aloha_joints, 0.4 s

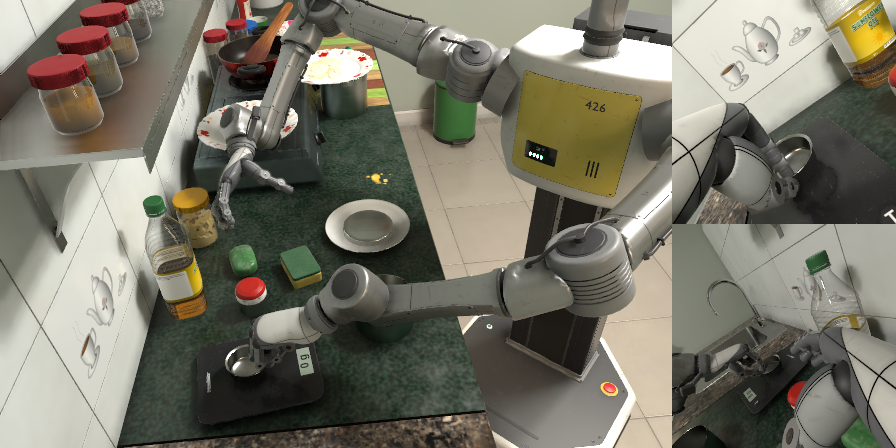R joints 71 104 -110 104 28 39 121, 549 -441 171, 3 88 -47, 100 -4 0, 104, tips 7 -29 125, 25 131 123, 6 131 124, -11 132 119. L joints 84 11 -97 65 29 -26 78, 762 -231 50, 26 -22 -94, -71 61 -34, 0, tips 17 -43 134, 18 -57 134, 7 -49 68, -11 -47 60. Torso joints 701. Camera 1100 316 843, -55 -55 -62, -66 75 -8
[1.471, 0.200, -1.689, 1.131, 0.513, -0.461, 1.362, 0.00, 0.017, -0.043, 0.134, 0.018, -0.057, 0.134, 0.007, -0.049, 0.068, -0.011, -0.047, 0.060, 1.233, 1.813, -1.928, 1.810, 0.496, 0.681, 2.108, 1.00, 0.007, -0.029, 0.125, 0.025, 0.131, 0.123, 0.006, 0.131, 0.124, -0.011, 0.132, 0.119, 0.701]

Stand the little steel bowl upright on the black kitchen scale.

[1.451, 0.192, -1.680, 1.114, 0.485, -0.458, 1.365, 0.00, 0.017, -0.053, 0.130, 0.020, -0.045, 0.130, 0.007, -0.049, 0.067, -0.011, -0.047, 0.060, 1.232, 1.810, -1.928, 1.807, 0.497, 0.683, 2.109, 1.00, 0.006, -0.029, 0.124, 0.025, 0.131, 0.123, 0.006, 0.130, 0.124, -0.011, 0.132, 0.119, 0.701]
